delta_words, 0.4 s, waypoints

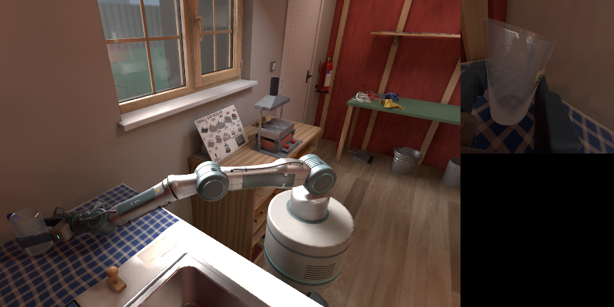R -653 635 641, -97 18 15, 15 -1 99, 77. Base. Camera 822, 0 48 88, 100 -1 0

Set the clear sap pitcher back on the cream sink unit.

R right 1 up 19 close 9 B500500500
